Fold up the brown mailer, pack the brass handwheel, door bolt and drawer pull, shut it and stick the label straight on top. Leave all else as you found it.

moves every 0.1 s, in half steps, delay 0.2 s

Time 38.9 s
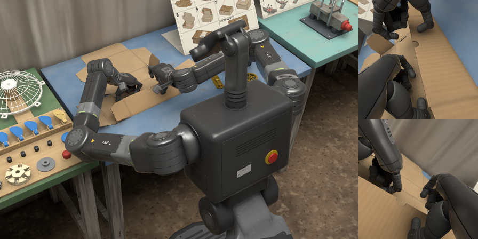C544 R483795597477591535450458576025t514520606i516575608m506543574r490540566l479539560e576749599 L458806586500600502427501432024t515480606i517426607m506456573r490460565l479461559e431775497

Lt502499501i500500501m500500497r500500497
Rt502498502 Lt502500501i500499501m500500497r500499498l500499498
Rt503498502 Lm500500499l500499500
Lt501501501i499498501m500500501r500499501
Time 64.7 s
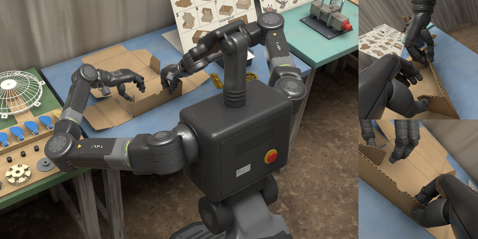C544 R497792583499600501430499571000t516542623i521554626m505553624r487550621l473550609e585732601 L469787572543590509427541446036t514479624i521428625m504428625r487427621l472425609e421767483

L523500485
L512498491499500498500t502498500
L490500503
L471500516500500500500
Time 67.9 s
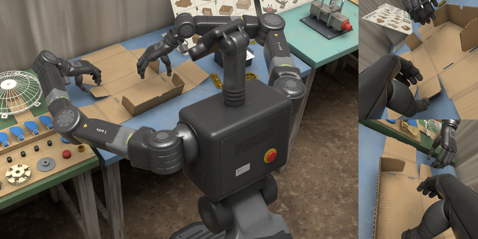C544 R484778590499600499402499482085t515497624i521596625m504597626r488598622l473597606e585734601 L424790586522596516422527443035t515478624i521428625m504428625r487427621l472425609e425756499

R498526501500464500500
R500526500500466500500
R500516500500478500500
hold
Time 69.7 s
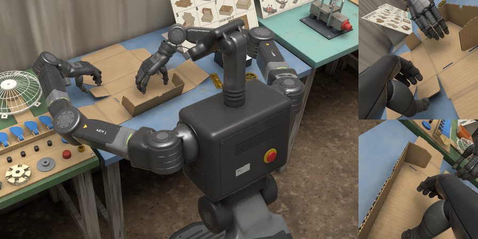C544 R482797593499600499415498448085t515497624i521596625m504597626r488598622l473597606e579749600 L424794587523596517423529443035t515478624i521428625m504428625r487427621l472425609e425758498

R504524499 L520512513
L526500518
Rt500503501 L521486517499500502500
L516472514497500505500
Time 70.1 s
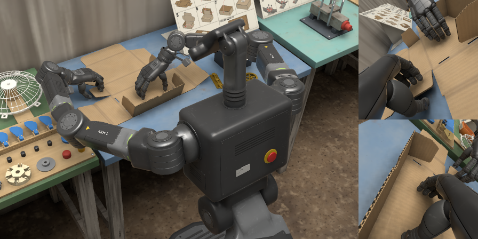C544 R482801592498600499415498448086t515495624i521596625m504596625r488598622l473597606e578750600 L427800589525595519424531443035t515478624i521428625m504428625r487427621l472425609e427761501

L521462517497500505500
Rt499504501m500502501 L529464521495500505500
Rt499505501 L534468524
L534470526
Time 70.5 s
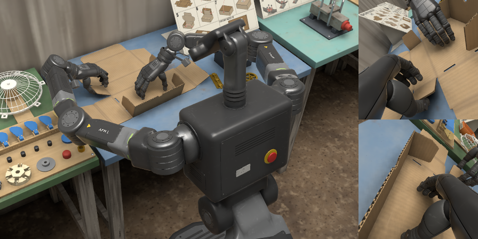C544 R481801592498600499415498448086t516495624i521596625m504596625r488598622l473597606e578750600 L430796592523596517423528442036t515479624i521428625m504428625r487427621l472425609e427759502

Rm499503501 L537478527
Rt499506500 L537484529
L539492529499500504500t500498500e512488522
R506524500 L539500531495500505500e517486524
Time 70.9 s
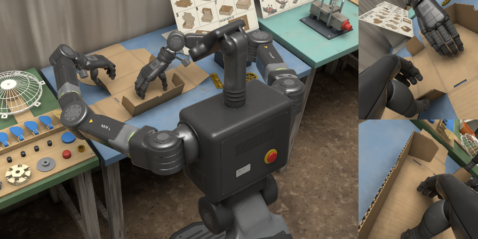C544 R482801593498600499415498448086t516495624i521596625m504596625r488598622l473597606e578750600 L437790597521597515423526442037t515480624i521428625m504428625r487427621l472425609e429756506

Rt498506501 L537510529496500507500t500497500
L537520527494500508500
Rt498506501 L532528525494500508500
Rt498507501 L526534520494500508500
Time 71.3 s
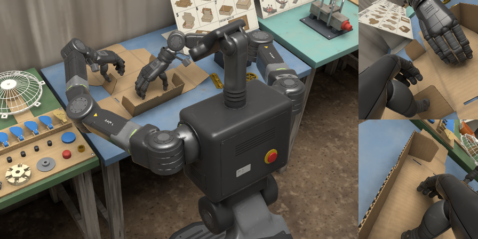C544 R482801593498600499415498448086t515496624i521596625m504597625r488598622l473597606e578751600 L445791603518598513422522442037t515480625i521428625m504428625r487427621l472425609e433754511

L521540515496500507500t500498499
L513538511
L505526505
Rt498507502m499502502
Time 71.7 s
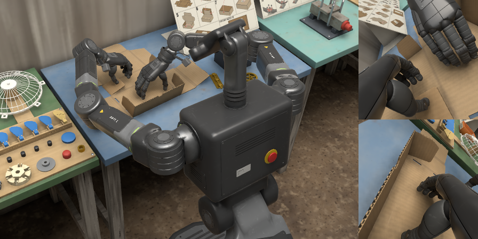C544 R482801593498600499415498448086t515496624i521596625m504597625r488598622l473597606e578750600 L451798607512599509421515441035t515478624i521428625m504428625r487427621l472425609e438756516

L497500497499500498500
L490476492501500496500t500498501
Rt499508501 L477456484505500495500
Rt499504501i499499501m499500500 L468450474507500494500
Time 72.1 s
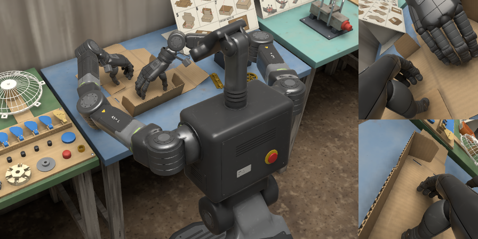C544 R482801593498600499415498448085t515496625i521596625m504597626r488598622l473597606e578751600 L451798607511599508421514441035t514478624i521428625m504428625r487427621l472425609e438756516

Rt499507501i499496501m500498500 L462464469505500495500
Rt500511502i500494501m500497500 L463476471503500495500t500501500e476490473
Rt500515501i500493500m500496500 L465488472503500495500t500502500
Ri500495500 L468496475499500498500t500497500i500502500m500503500r500502500l500502500
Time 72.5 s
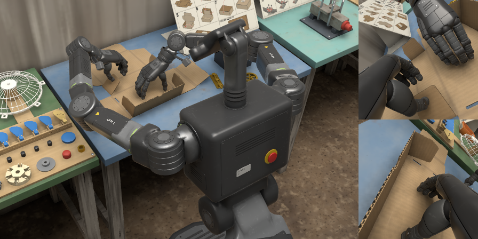C544 R482801593498600499415498448085t515496625i521595626m504596625r488598622l473597606e578750600 L445790603514598511421518441034t515477624i521428625m504428625r487427621l472425609e433754512

Rm500497500 L473504487494498508500t500495500i500505500m500505500r500505500l500504500
Rt500513501i500498500 L476510496486496516500t500495500m500505500l500505500
Rt499510501i500500501m500498500 L482514501483496521500t500495500i500505500m500505500r500505500l500505500
Rt499507501i500501500 L482512503483496521500t500499500i500501500m500501500r500505500l500505500
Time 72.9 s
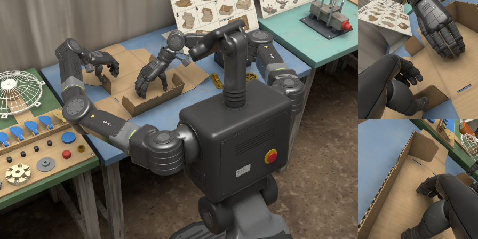C544 R482801593499600499415498448083t516496625i521592626m505596625r488598622l473597606e578750600 L438789598514598511422518441030t515475624i521430625m504431625r487429621l472427609e430753508

Rt499505501i500501500m499499501 L490506503489496513500t501492498i500504499m500502499
Rt499504501i500502500 L496500501495498505500t500498500i500502500m500502500r500501500
Rt499503501i500502500 Lt500495499i500503500m500502500r500501500
Ri500503499m500501500 Lt501488496i500506498m500504499r500504500l500504500
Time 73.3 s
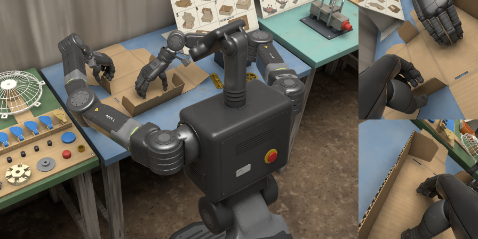C544 R482801593499600499415499448082t516496625i521593626m504595625r488598622l473597606e578750600 L434792598501600500422501437018t516468624i521436625m504435625r487436621l472434609e433749512

Lt500498500i500503500m500504500l500506500
Rt499505501i500500499 Li500502501m500504501r500505500l500506500
Rt499505500 Lt499504503m500503501r500505500l500506500
Rt499504500 Lt499500501i500504500m500505500r500505500l500506500
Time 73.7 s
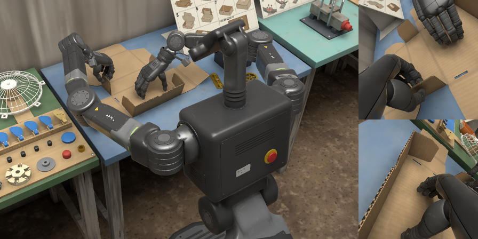C544 R482801593499600500415499448084t516495625i521595625m504594624r488598622l473597606e578750600 L434792598500600500422500437007t516461622i521440624m504439624r487439621l472437609e433749512

Ri500501501 Lt500497501i500505500m500506500r500505500l500506500
Lt500495500i500505500m500505500r500505500
Rt499503500i500501500 Lt500495500i500505500m500505500r500504500
L501500498502500501500t500497499m500501499r500504500l500502500
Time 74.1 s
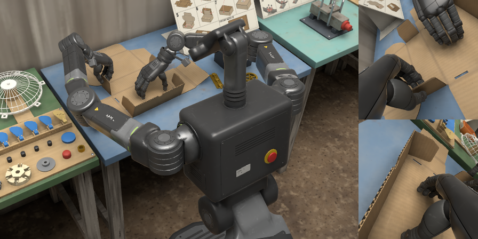C544 R482801593499600500415499448084t516495624i521595626m505594624r488598622l473597606e578750600 L434792598500600500422500437004t515464625i521444626m504445626r487446622l472446610e433749512

L506494492511504509500t502485494i499506497m500504497r500503500l500502500
Rm499502501 L515488486522508519500t503473488i499512494m501508496
L519486480529506523500t504468484i499516492m501510495e452510424
Rt499503501 L520486476532502525500t504470485
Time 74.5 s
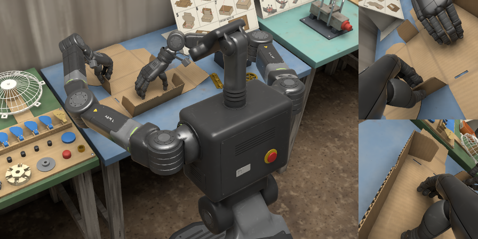C544 R482802593499600500415499448085t516495624i521596625m505594624r488598622l473597606e578750600 L435792598496600505421500439000t515460624i521447625m504446625r487451622l472448610e428751506

L522490473532500525500i498517492m500512494r500501500l500501500
L524494473532500525500
Rm499502501 L526496472532500525500
L526502472531502523500
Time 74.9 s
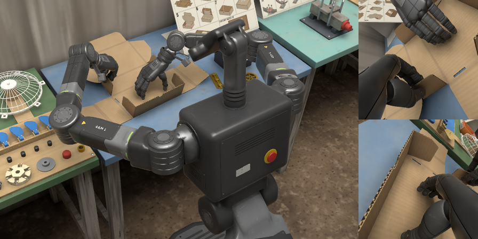C544 R482801592499600499415499447085t516495624i521596625m505595624r488598622l473597606e578750600 L437790594480595525420500440000t515459624i523447625m504447626r487451622l472449610e421752494

L527506470526502518500
L528508467518500514500
L528512467508500508500
L527516470t505470484i496517491
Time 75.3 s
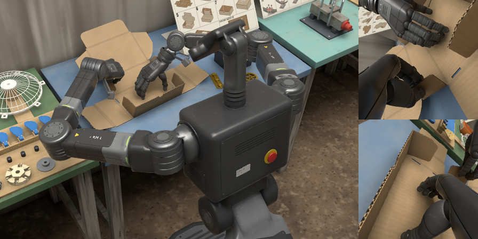C544 R482801592499600500415499447085t516495624i521596625m505595624r488598622l473597606e578750600 L441788590466582546420501440000t515459624i524447625m503447625r487452622l472450610e417754481

L526522472e495498483
L526528472e498502484
L523536471t505469483i499516492m501509495
L520542474
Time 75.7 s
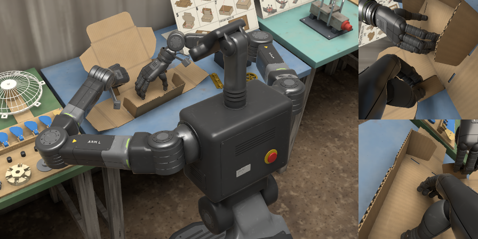C544 R482801592499600499415498447086t516494624i521596625m505595624r488598622l473597606e578750600 L445788584462576552420501440000t515459624i520447625m503447625r487453620l472450610e415755474

L513542480
hold
hold
hold
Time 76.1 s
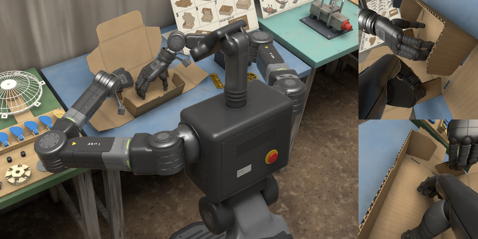C544 R482801592498600500415498447086t515495624i521596625m505595625r488598622l473597606e578750599 L449789581462575554419501441000t516459624i517447624m503448625r487453619l472450610e415756472

L498522501488494493500
L502512501488490493500
L505514495490490492500
L508522483
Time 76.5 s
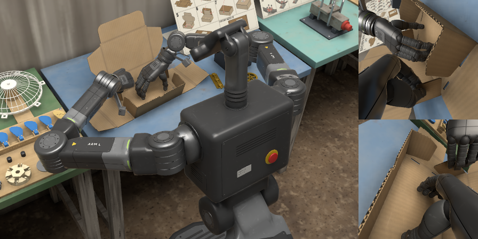C544 R482801592498600500415498447086t515495624i521596625m505595624r488598622l473597606e578750600 L449789581461575552420500440000t516459624i517447624m503448625r487453619l472450610e415756473

L510530476
L506534478
L502532485
hold
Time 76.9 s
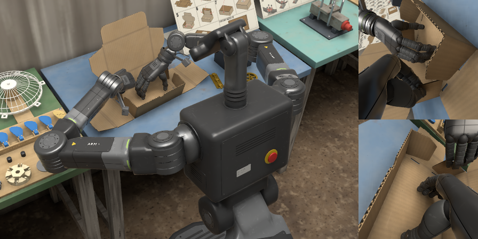C544 R482801592499600500415498447086t516495624i521596625m505595624r488598622l473597606e578750600 L450789579460576551422501438000t517459624i517447624m503447625r487453619l472450610e415756472

hold
hold
R505504503
R505482503
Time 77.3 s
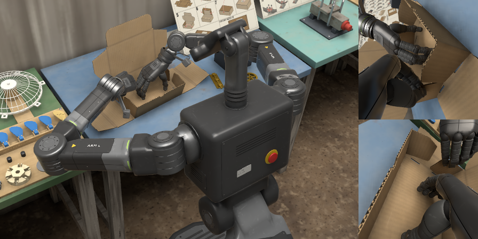C544 R482801592498600500415498447086t515495624i521596625m505595625r488598622l473597606e578750599 L451790577460575552421501438000t517459624i517447624m503447625r487453619l472450610e415757470

R501446502
R502416499499500502500t500499500i500501500
R520414497488498509500e531472506
R541430499478494517500
